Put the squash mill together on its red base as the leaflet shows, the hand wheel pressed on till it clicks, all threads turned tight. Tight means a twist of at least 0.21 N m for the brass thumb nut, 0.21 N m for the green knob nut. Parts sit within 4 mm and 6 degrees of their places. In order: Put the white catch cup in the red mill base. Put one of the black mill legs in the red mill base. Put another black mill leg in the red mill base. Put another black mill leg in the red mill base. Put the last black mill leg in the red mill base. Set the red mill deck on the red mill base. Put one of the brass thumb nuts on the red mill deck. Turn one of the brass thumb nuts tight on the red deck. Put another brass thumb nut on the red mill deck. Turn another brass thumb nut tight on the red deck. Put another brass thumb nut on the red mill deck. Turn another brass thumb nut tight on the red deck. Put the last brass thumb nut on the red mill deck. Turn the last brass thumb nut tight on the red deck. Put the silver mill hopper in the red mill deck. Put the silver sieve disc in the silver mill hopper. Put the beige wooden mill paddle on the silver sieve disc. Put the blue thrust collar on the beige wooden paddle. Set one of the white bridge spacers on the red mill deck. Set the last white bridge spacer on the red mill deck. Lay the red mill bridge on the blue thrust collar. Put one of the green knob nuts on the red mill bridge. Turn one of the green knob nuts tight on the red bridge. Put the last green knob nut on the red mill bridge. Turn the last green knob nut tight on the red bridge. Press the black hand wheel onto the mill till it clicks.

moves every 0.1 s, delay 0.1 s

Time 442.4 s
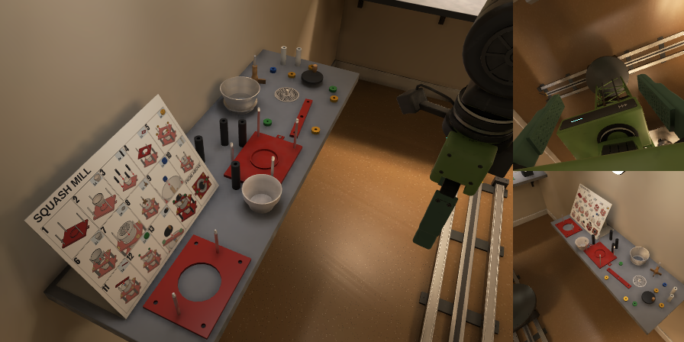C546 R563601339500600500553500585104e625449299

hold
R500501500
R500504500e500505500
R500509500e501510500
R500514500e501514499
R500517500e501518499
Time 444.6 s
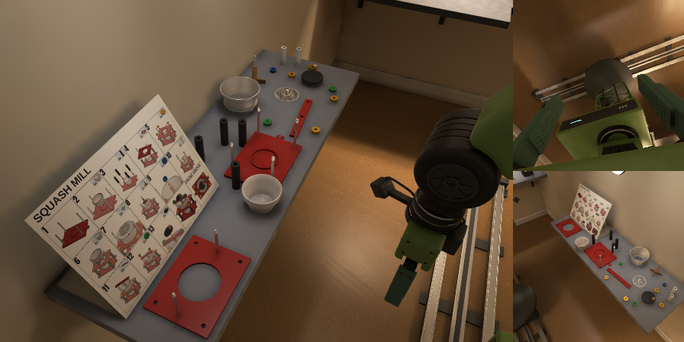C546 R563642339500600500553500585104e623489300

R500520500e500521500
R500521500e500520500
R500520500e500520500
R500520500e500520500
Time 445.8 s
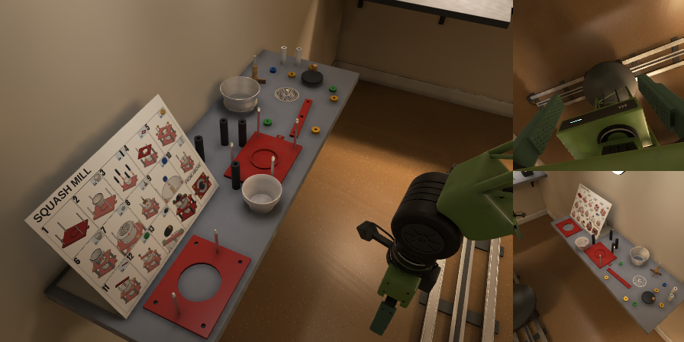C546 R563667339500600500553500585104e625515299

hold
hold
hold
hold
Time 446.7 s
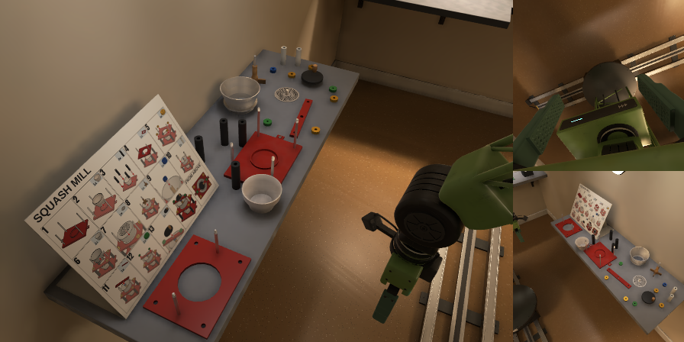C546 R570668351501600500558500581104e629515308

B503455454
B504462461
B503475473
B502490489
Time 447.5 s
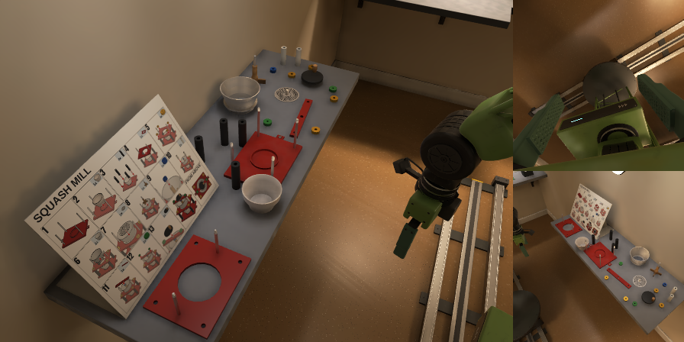C546 R584668376500600500567500574104e638515326

hold
R499500501500500500460
R492500504500500500460
R482501509500499500460
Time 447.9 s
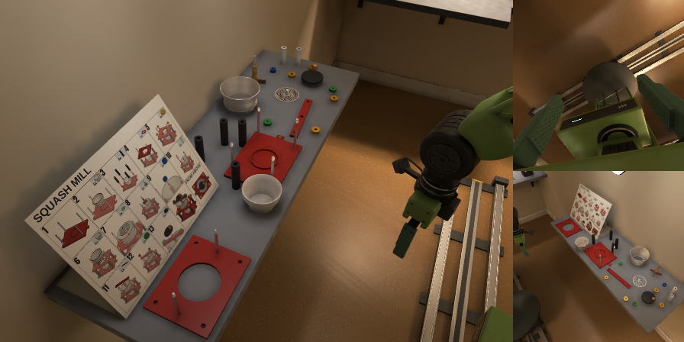C546 R583668377500600500567500574093e637515327

R470502516501499499460
R461502521501499499460
R456503523501499499460
R455503524502499499473
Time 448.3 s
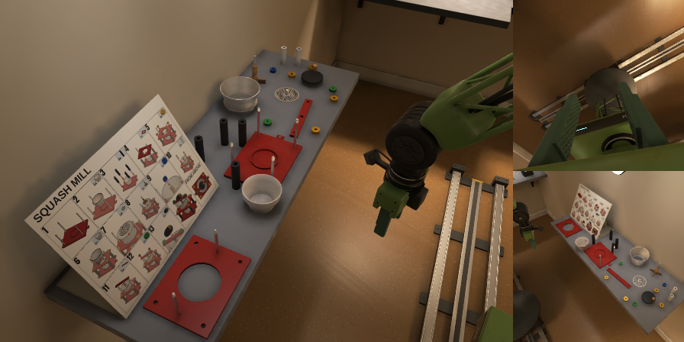C546 R567668385502600501566498575037e624517337

R455503524
R455504524501498500500
R455507524502498500500
R455509523502499499500
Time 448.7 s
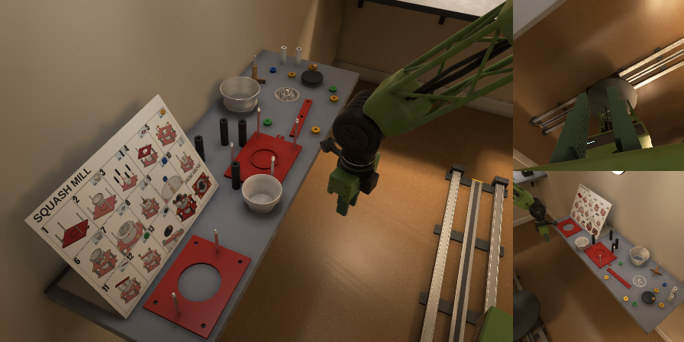C546 R547671396503600503564495576024e607522347

R456510523501499499500
R456513524501499500500
R457516523502499500500
R457517522502498500500
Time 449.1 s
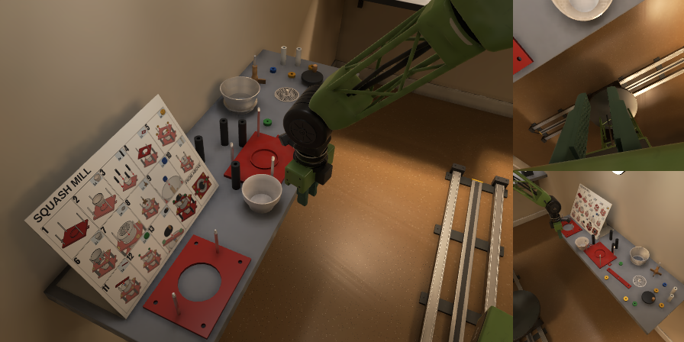C546 R528676406505600505563493577024e590529357

R457518523
R458518523501499500500
R460517522502499499500
R463516519
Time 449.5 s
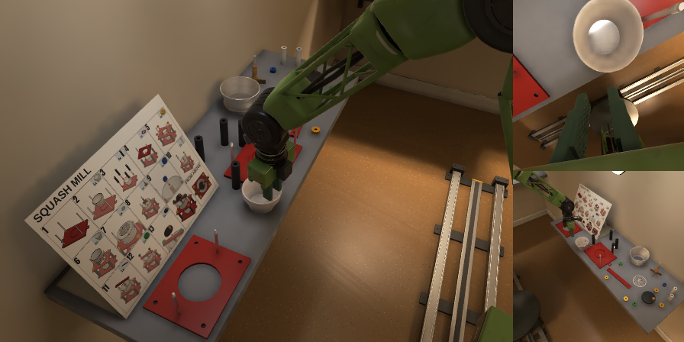C546 R510684416506600507562491578024e573538367

R472512514501499500500
R483507509
R493502504
R498501502
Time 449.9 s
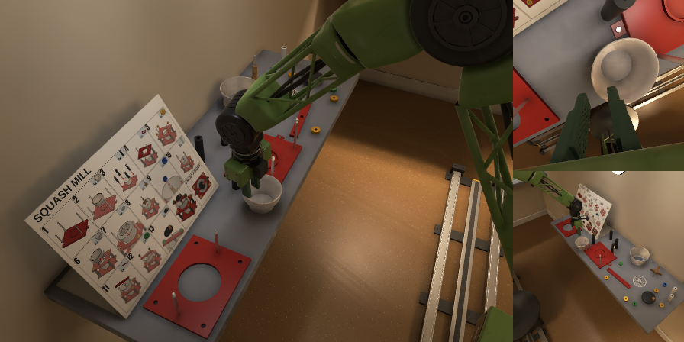C546 R501687420507599508561490579024e566543371

hold
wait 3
R500500499
hold
hold
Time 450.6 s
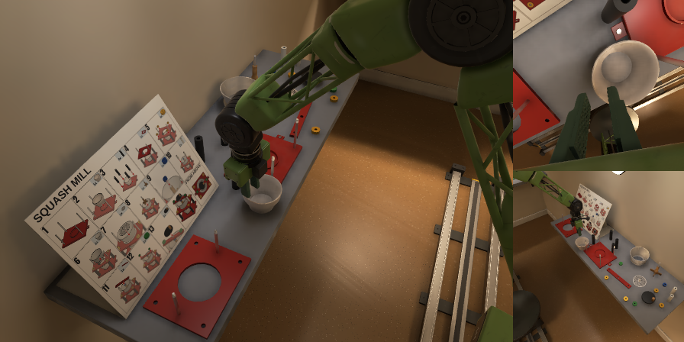C546 R501687420506600508561490579024e566543371

hold
R499509500501500500500
R499518500
R499526500
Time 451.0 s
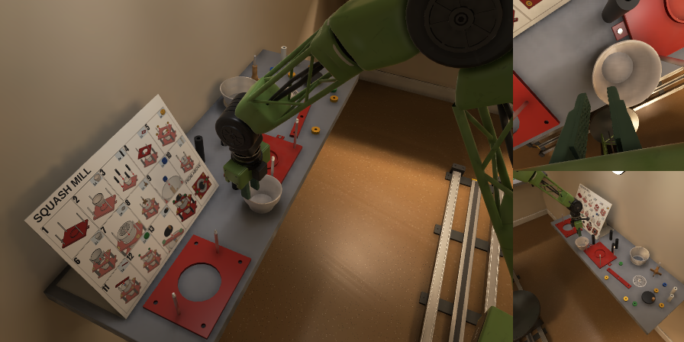C546 R501691420506599509561489579024e564545372

R500528500
R500523500
R500515500
R500506500
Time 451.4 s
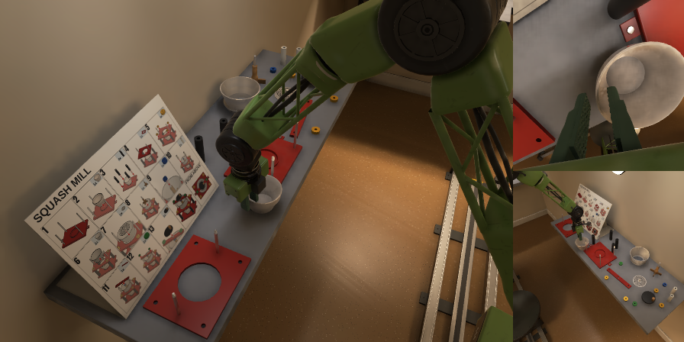C546 R501701420506599509561489579024e559549375

hold
hold
R500499500500500500476
R500500500
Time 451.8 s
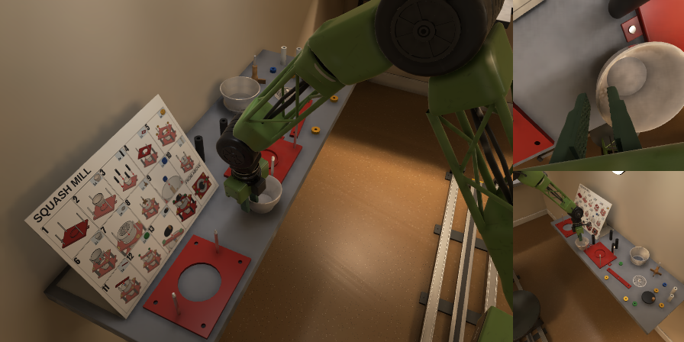C546 R501701420506599509561489579021e558549375

hold
hold
hold
hold
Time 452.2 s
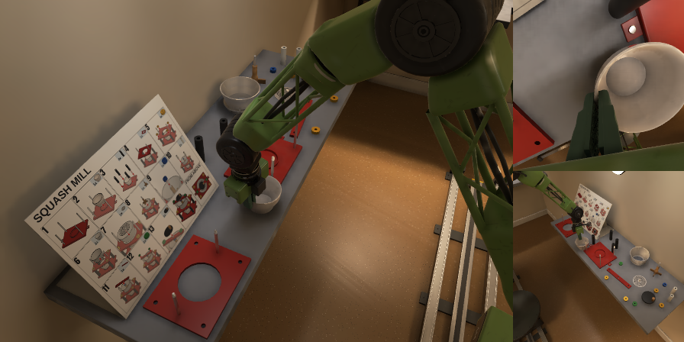C546 R501701420506599509561489579004e558549375

hold
hold
R500490500
R500479500
R501464500
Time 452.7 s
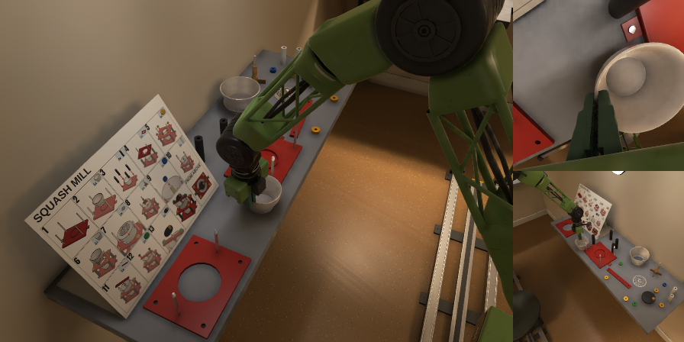C546 R500699420506599508561490579003e561547374

R500454501
R501448501
R500449505500499500500
R501456514500498500500
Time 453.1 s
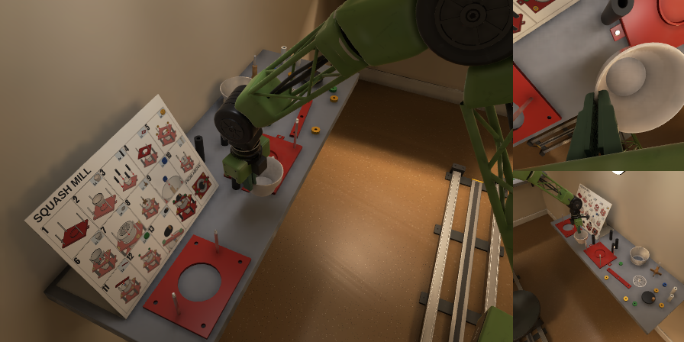C546 R501679421506599509561490579003e571539367

R502465525500498500500
R503480537500497500500
R503493546501496499500
R503500551501495499500
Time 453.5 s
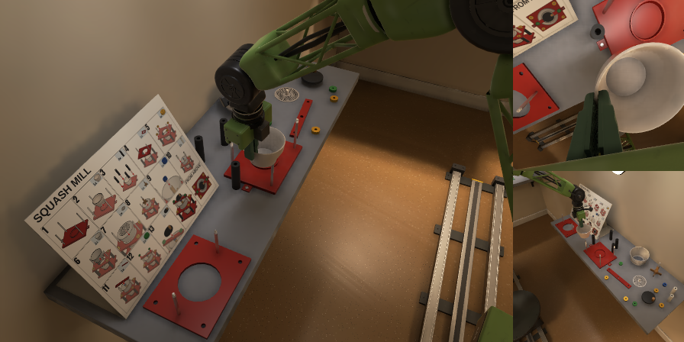C546 R502666433505599508557490581003e575539372

R504502550501495500500
R505511543501496500500
R503523534501497500500
R501534522
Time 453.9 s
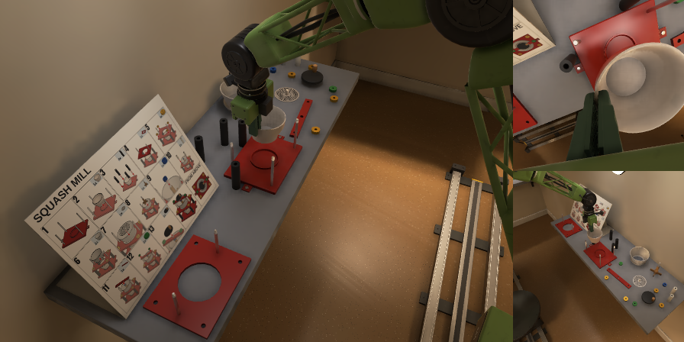C546 R504669454505599509552489585003e572545384

R501539513
R500533505
R500521502
R501509499500499500500
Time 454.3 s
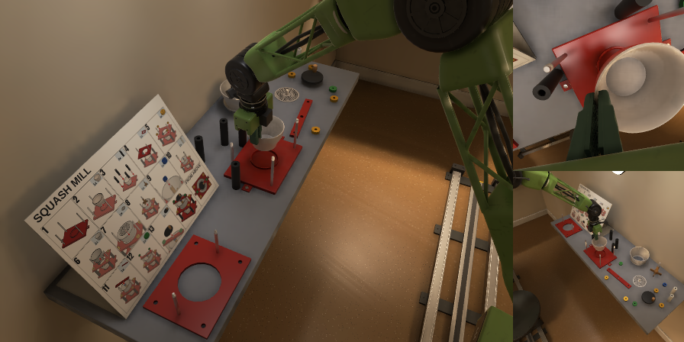C546 R504684459505599510551489585003e568551391

R500503500
hold
hold
R500510500
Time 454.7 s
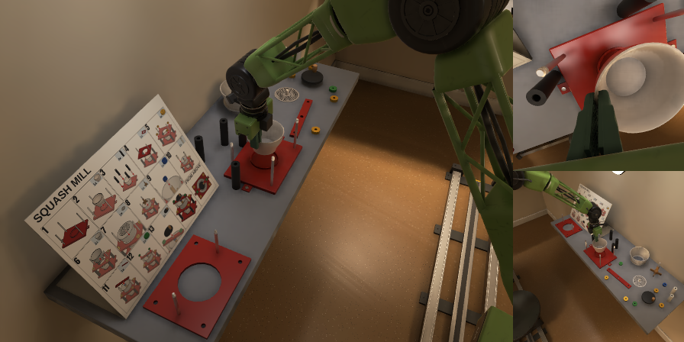C546 R504686459505599509550489586003e567551391

R501520500
R500525501
R501522500
R500517500
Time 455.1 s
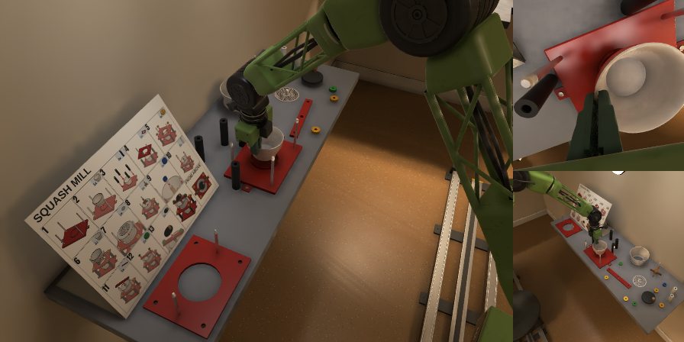C546 R504694459505599509550489586003e564555394

R500510500
R500505500
R500502500
hold
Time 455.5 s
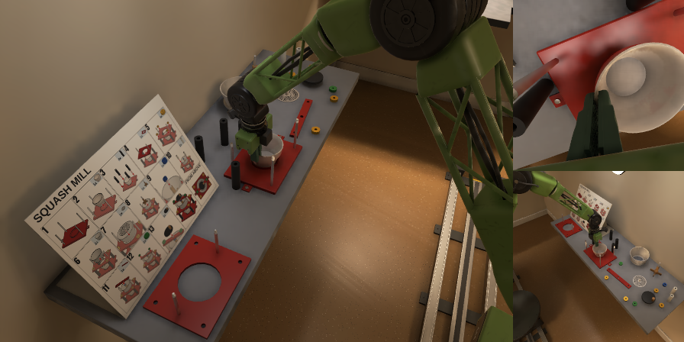C546 R504698459505599509550489586003e563557395

hold
R500500500500500500518
hold
hold
hold
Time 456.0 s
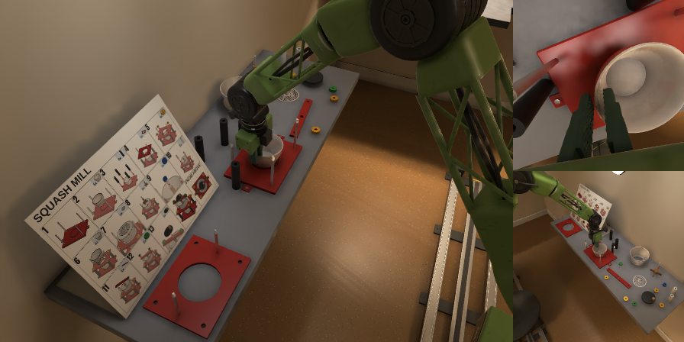C546 R504698459505599509550489586024e563557395

R500496500
R500488500
R500476501
R499465504499501500500
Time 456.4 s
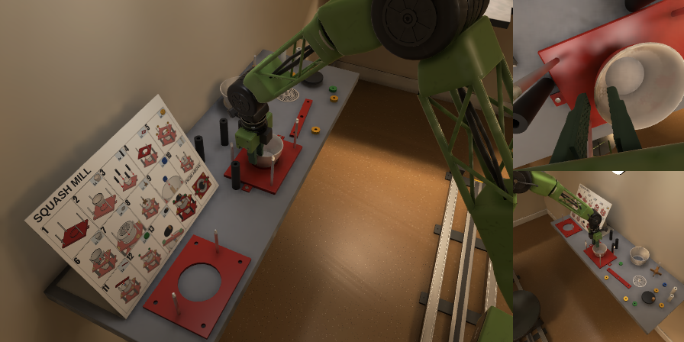C546 R504695459505599509550489586024e565554394

R496462512498501500514
R491467523498500501500
R487477533497500502500
R486488540497501502500
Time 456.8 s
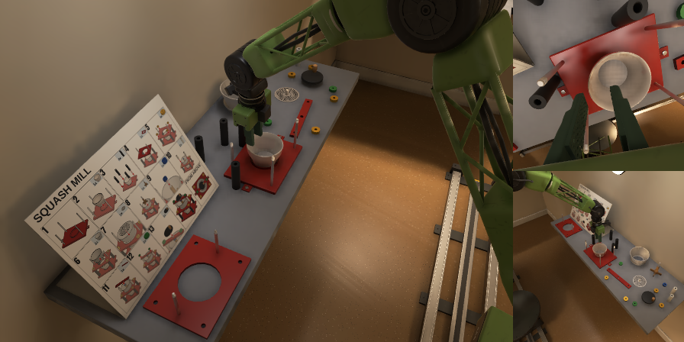C546 R501680466504600507551492586038e568554396

R484497542497501502500
R485501540497501502500
R488502532497501502500
R492505521
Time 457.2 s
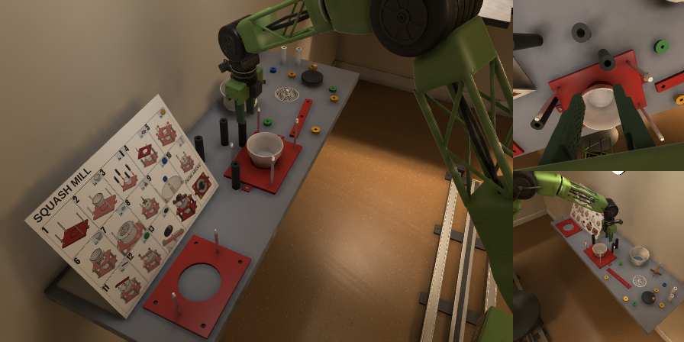C546 R495678483501600502552498585038e564564408

R496503511500500501500
R498501504500500501500
hold
hold
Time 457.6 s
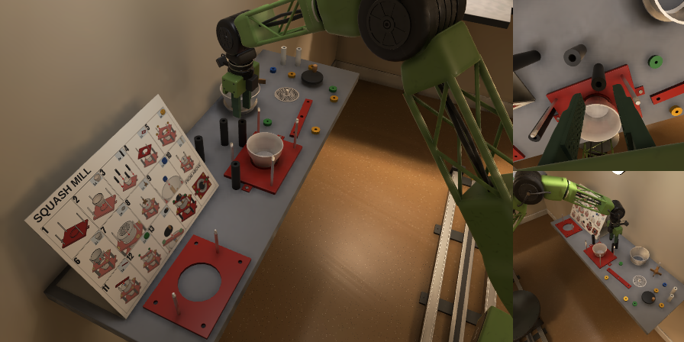C546 R493679488500600500553500585038e563566410

R500510499
R501521500
R500530501
R500531500
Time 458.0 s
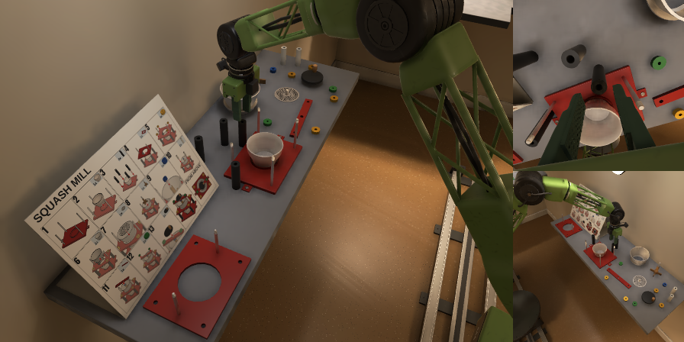C546 R493685488500600500553500585038e562569412

R500526499
R500516500
R500506500
R500503500
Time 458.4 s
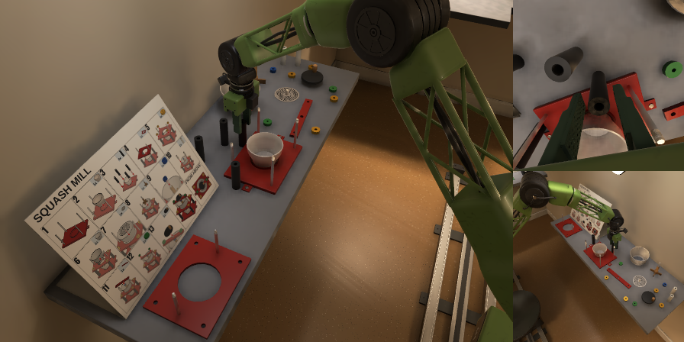C546 R493694488500600500553500585038e560571414

hold
R500500500500500500462
hold
hold
